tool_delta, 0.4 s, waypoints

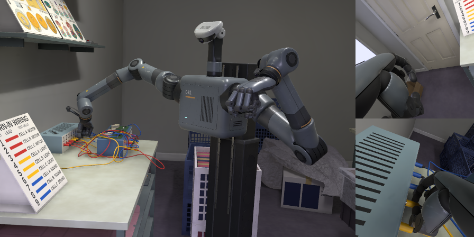R -523 457 2029, -29 96 -3, 21 10 97, 0, tips 16 38 106, 25 58 109, 6 44 69, -13 41 61. L 190 160 1060, -17 98 -11, 80 20 56, 10, tips 18 -28 107, 26 -65 109, 6 -44 75, -13 -40 67. Base. Camera 1307, 1 16 99, 100 -4 0

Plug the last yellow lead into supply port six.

R503496499500500499501t504517491i498481487m500500496r500501496 L500500500500500500501t500500499i500499500m500500500r500499500 B500500500
